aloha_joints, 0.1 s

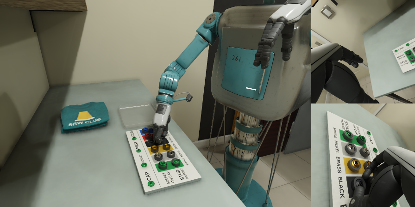R joints 42 19 -52 93 28 -64 18, 520 -42 18, 3 2 -100, 83 55 3, 12, tips 18 27 106, 17 64 108, 6 44 69. L joints 90 55 -48 136 77 -109 70, 398 222 349, 0 0 -100, -100 0 0, 96, tips 15 12 123, 21 -106 124, 4 -106 125. Torso joints 327. Base. Camera 866 431 429, -51 -76 -41, -83 56 0
[1.575, 0.960, -0.837, 2.371, 1.335, -1.910, 1.217, 1.00, 0.015, 0.012, 0.123, 0.021, -0.106, 0.124, 0.004, -0.106, 0.125, 0.733, 0.334, -0.900, 1.616, 0.486, -1.109, 0.322, 0.12, 0.018, 0.027, 0.106, 0.017, 0.064, 0.108, 0.006, 0.044, 0.069, 0.327, 0.000, 0.000, 0.000]

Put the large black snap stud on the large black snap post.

[1.575, 0.960, -0.836, 2.371, 1.336, -1.910, 1.217, 1.00, 0.015, 0.012, 0.123, 0.021, -0.106, 0.124, 0.004, -0.106, 0.125, 0.736, 0.338, -0.893, 1.639, 0.484, -1.133, 0.336, 0.13, 0.018, 0.027, 0.106, 0.017, 0.065, 0.108, 0.006, 0.044, 0.069, 0.327, 0.000, 0.000, 0.000]
